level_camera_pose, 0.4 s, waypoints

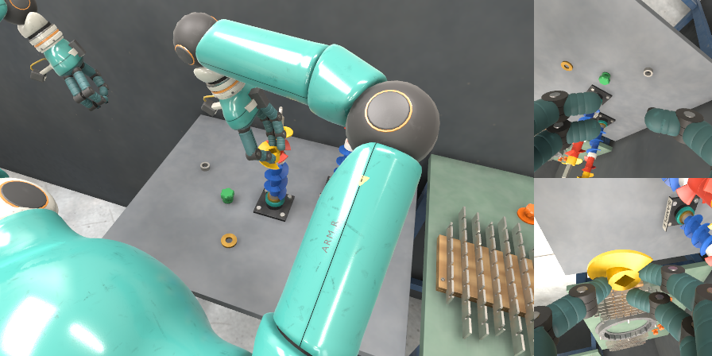R 24 443 498, 48 87 0, 30 -17 94, 16, tips 0 -18 145, 12 20 147, -12 10 145. L -356 484 697, 49 87 -6, -19 18 97, 32, tips 0 25 130, 12 -24 131, -12 -24 130. Base. Camera 763, 2 72 69, 100 -3 0
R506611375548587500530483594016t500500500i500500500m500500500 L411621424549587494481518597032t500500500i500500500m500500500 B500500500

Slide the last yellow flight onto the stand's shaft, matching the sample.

R511597394549587502528482594002t500506498i500491497 L411621424549587494481518597033
